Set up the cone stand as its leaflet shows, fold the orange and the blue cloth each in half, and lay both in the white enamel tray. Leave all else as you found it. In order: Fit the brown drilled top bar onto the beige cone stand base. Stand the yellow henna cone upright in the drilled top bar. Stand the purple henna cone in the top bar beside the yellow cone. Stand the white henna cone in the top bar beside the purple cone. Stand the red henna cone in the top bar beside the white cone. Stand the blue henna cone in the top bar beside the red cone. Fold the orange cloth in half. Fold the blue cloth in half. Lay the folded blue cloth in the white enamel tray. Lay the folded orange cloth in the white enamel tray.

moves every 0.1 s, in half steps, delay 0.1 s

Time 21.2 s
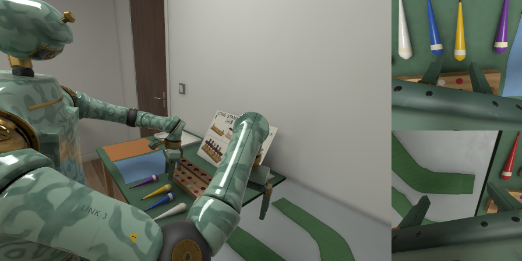C519 R528592353498600499417499555110e492566299 L470613424486599493462502592050e422562473

L477522494501474504500
L485514496499482503500e488514501
L493506497500490500500
hold
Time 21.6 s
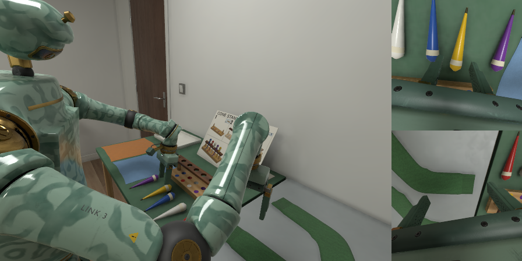C519 R528592353498600499416499555110e492566299 L466617423485598490446500584050e419564475

hold
hold
L505518507500500500497
L512536514
L513546513500498500496
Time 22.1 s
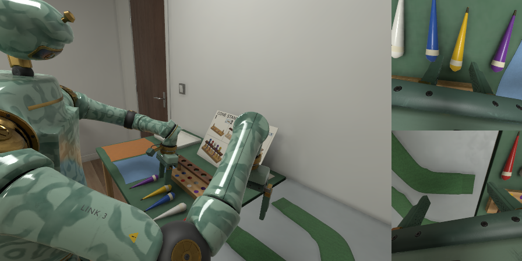C519 R528592353498600499416499555110e492566299 L466618423486599490446500584048e418566474

L510546508
L505544504
L500536500500500500497
L500522500
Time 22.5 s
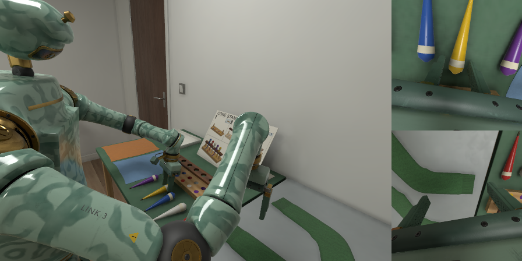C519 R528592353498600499416499555110e492566299 L468628425485598490445500583044e417571472

L500510500500500500497
hold
L499502498500500500497
hold
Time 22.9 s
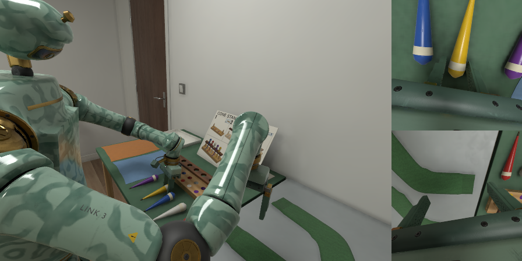C519 R528592353498600499416499555110e492566299 L468631425485598490445500583039e417572471

L500502500500500500497
hold
L498502501500500500497
hold
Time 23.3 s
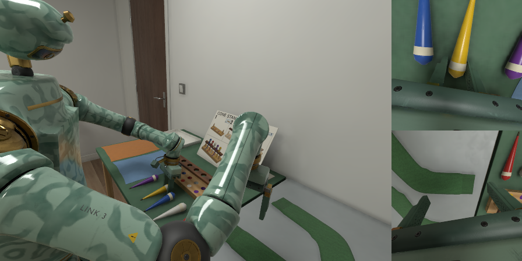C519 R528592353498600499416499555110e492566299 L468631425485598490445500583034e417572471

L498498501500500500497
L500478500502500499500
L501452497502500496497
L510432490508500487500
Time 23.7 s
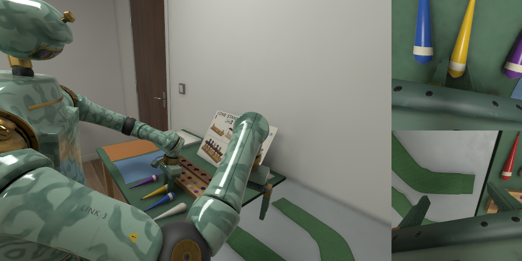C519 R528592353498600499417499555110e492566299 L468630425485598491445500583030e417571471

L521424485514498478497e521466505
L528430481520498472500e527470496
L530440480521498471497
L531446478523498470500
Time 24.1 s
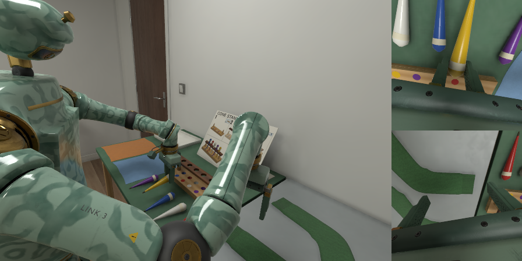C519 R528592353498600499417499555110e492566299 L472615423499600500444500583029e421564473

L531446478523498470500
L530444477522500468500
L531444478522500468500
L530444480523498470500
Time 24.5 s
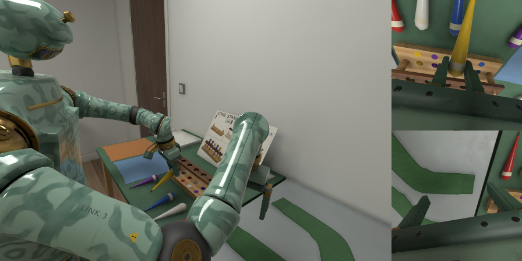C519 R528592353498600499417499555110e492566299 L479604418522596517443499582029e429557469

L532444480521498471500e537466470
L536448482522500468500
L538452484522500468500
L543456488522498468500
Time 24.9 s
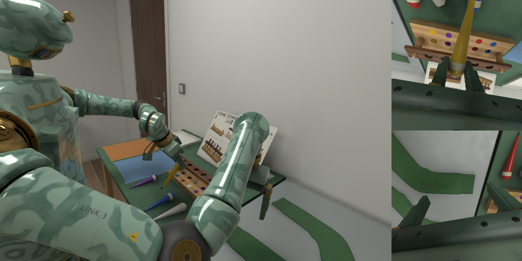C519 R528592353498600499416499555110e492566299 L486592414542585532442499581029e437550463

L548460492522498468500
L554466497523500470500
L558468499523500470500
L559472501522498468500
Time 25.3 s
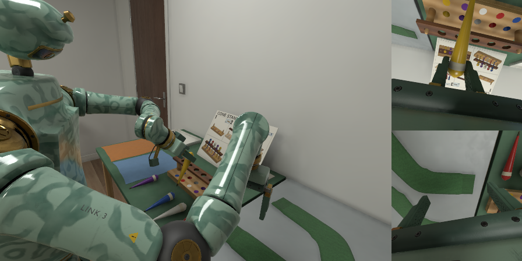C519 R528592353498600499416499555110e492566299 L497584412560567545441499581029e442545456

L563474503522498468500
L563476503520500469500
L558478504521500471500
L546482503517500476500
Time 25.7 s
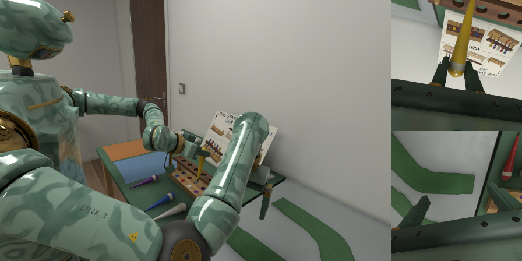C519 R528592353498600499416499555110e492566299 L510578413571544555439499580029e446546449

L533488502512500482500
L517494500
hold
hold
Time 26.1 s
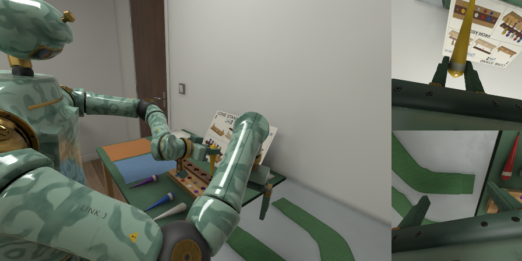C519 R528592353498600499416499555110e492566299 L518575413576528558439500579029e447545445

hold
hold
L498516501
L498534501
L500550500
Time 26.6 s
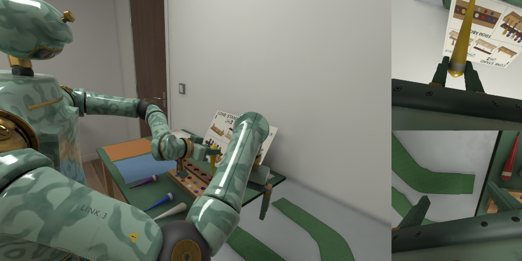C519 R528592353498600499417499555110e492566299 L518577413576529558439500579029e447546445

L499558498e494544492
L497558499e490552492
L497556499e485552493
L500546500e490538492
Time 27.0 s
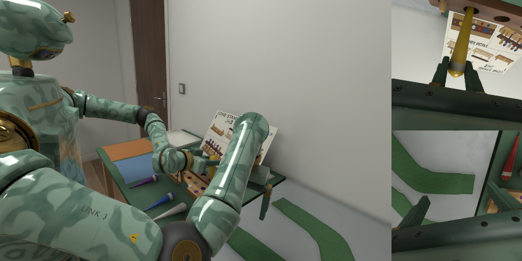C519 R528592353498600499417499555110e492566299 L518589413576529558439500579029e446554444

L499538498e494522492
L497528499e498512494
L497522499
L497512499
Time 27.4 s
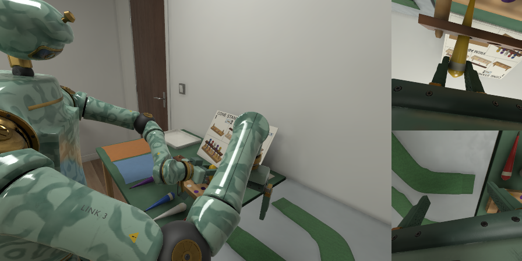C519 R528592353498600499417499555110e492566299 L518597413576529558439500579029e444560442

L499504498
hold
hold
L500502500500500500511
hold
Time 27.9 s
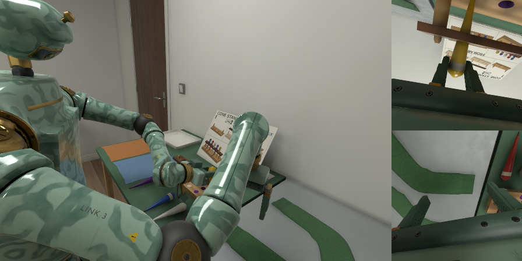C519 R528592353498600499416499555110e492566299 L518599413576528558439500579029e444561442

hold
hold
L487496492
L470494477e482542498
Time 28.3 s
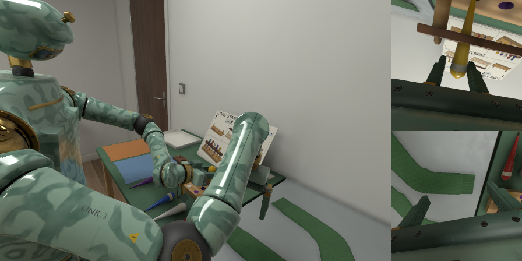C519 R528592353498600499416499555110e492566299 L518599413576528558439500579040e444561442

L447496469496500505500e464572501
L427502475491500511500e450584505
L423508494486500519500e446572517
L433514519481500525500e449546532
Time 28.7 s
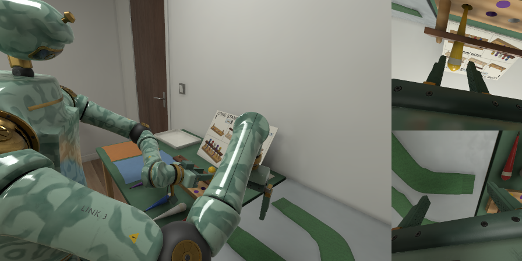C519 R528592353498600499417499555110e492566299 L508599408575534557440500580040e438573442

L443518534479500529503e457526544
L447520539478500532500e458516546
L447522539478500532500e458514546
L446520537478500532500e459510543
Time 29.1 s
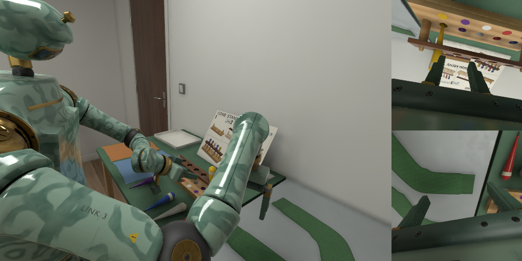C519 R528592353498600499416499555110e492566299 L495603413566556550440499580043e428580451

L444520536478500532500
L444520536477500533500
L444520536477500533503
L443518537477502533500e464488549
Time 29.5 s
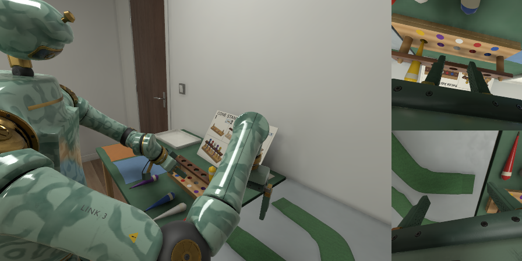C519 R528592353498600499416499555110e492566299 L483607421551578538441499581043e419582460

L442520535477502533500e462482550
L443518534478500532500
L443516534478500532500
L442516535477500533500
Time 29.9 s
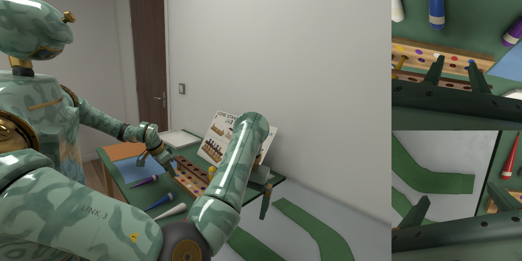C519 R528592353498600499416499555110e492566299 L472611428531592523442499581046e411579470

L442516535477500533503
L443516534477500533500
L443514534477502533500
L443512534478502532500e459486526
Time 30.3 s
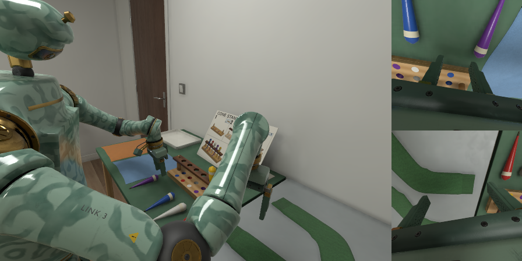C519 R528592353498600499416499555110e492566299 L459614436508599506442500582049e402575478

L450510530480500528500
L461508522486500522500
L476504511492502513500
L489500505496500505500
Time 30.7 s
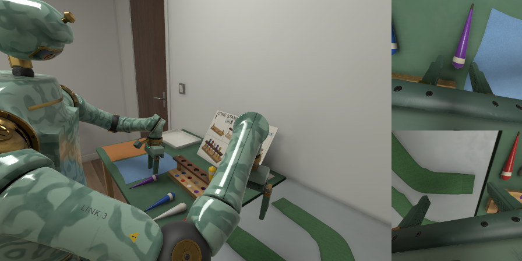C519 R528592353498600499416499555110e492566299 L449617442488599492443500582049e394572483

hold
L500500500
hold
L504510502500500500496
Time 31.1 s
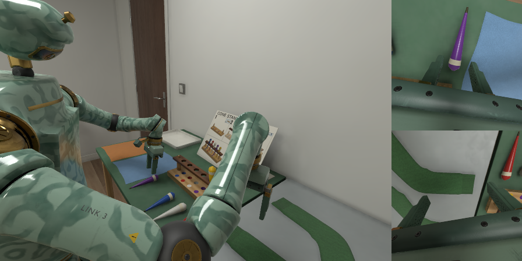C519 R528592353498600499417499555110e492566299 L448617442486598490443500582049e393572483

L510526508
L511540509
L509548506
L505548504e494532477
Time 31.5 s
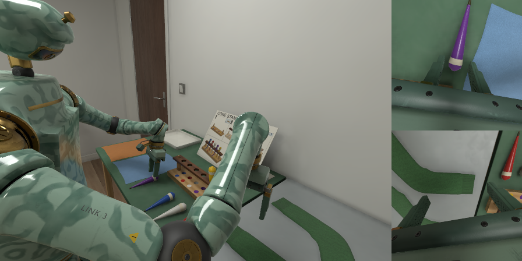C519 R528592353498600499416499555110e492566299 L450623444486598490443500582045e393575482

L503540501e494530480
L500528500502500499497e495520486
L500516500
hold
